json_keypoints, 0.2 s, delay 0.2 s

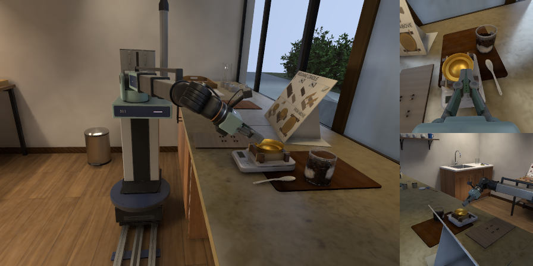R 913 456 105, 2 86 -52, 99 -10 -13, 0. Base. Camera 1541 178 352, -93 15 -34, 14 99 5
{"arm": {"points": [910.5, 353.1, 167.4, 902.7, 456.7, 106.6, 922.5, 454.8, 104.0]}, "base": [0.0, 0.0, 0.000]}

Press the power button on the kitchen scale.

{"arm": {"points": [892.6, 325.8, 130.5, 885.2, 427.4, 66.3, 905.2, 426.9, 66.3]}, "base": [0.3, 0.0, 0.000]}
